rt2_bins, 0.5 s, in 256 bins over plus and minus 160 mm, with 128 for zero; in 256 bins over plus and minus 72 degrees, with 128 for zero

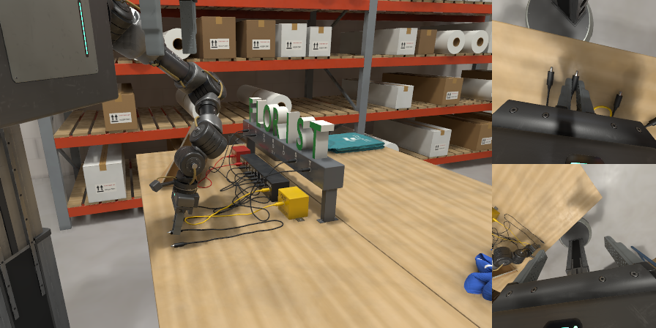R 380 -76 534, 0 0 -100, 0 -100 0, 110. L 198 283 32, -21 -12 -97, -48 88 0, 11. Base. Camera 580 -557 530, -19 93 -32, 98 20 -1

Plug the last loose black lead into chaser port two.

0 128 128 128 128 128 128 0 138 151 171 137 129 166 255 128 128 128
